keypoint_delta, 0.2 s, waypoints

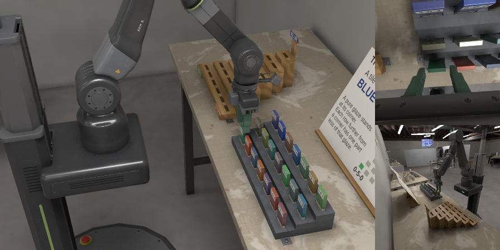R 140 890 1206, 0 100 0, 21 0 -98, 45. Base. Camera 1802, -2 59 80, 100 3 0

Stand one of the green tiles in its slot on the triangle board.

R500517500500499500500499500 B500500500
